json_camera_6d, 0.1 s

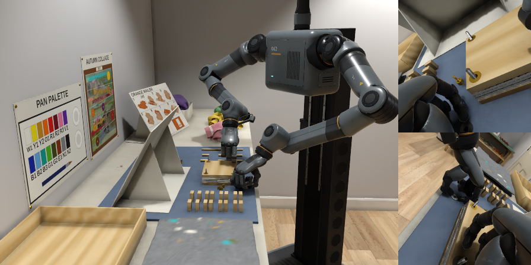R 134 115 1523, 2 97 26, -20 26 -95, 15, tips 17 24 108, 26 68 109, 6 44 75, -13 40 66. L 165 204 1364, 2 97 25, 96 -8 26, 6, tips 17 -30 107, 25 -60 109, 6 -44 72, -13 -40 64. Base. Camera 557, -2 -97 -26
{"right": {"position": [0.134, 0.115, 1.523], "rotation": [0.980, 0.031, -0.198, -0.199, 0.257, -0.946], "gripper": 0.015, "thumb": [0.017, 0.024, 0.108], "index": [0.026, 0.068, 0.109], "middle": [0.006, 0.044, 0.075], "ring": [-0.013, 0.040, 0.066]}, "left": {"position": [0.165, 0.204, 1.364], "rotation": [-0.271, -0.231, 0.934, 0.962, -0.084, 0.258], "gripper": 0.006, "thumb": [0.017, -0.030, 0.107], "index": [0.025, -0.060, 0.109], "middle": [0.006, -0.044, 0.072], "ring": [-0.013, -0.040, 0.064]}, "base": [0.000, 0.000, 0.000]}

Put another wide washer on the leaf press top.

{"right": {"position": [0.127, 0.095, 1.521], "rotation": [0.980, 0.032, -0.197, -0.199, 0.257, -0.946], "gripper": 0.015, "thumb": [0.017, 0.024, 0.108], "index": [0.026, 0.069, 0.109], "middle": [0.006, 0.044, 0.074], "ring": [-0.013, 0.040, 0.066]}, "left": {"position": [0.169, 0.208, 1.365], "rotation": [-0.272, -0.229, 0.934, 0.962, -0.091, 0.258], "gripper": 0.000, "thumb": [0.018, -0.033, 0.106], "index": [0.025, -0.056, 0.107], "middle": [0.006, -0.044, 0.069], "ring": [-0.013, -0.040, 0.061]}, "base": [0.000, 0.000, 0.001]}
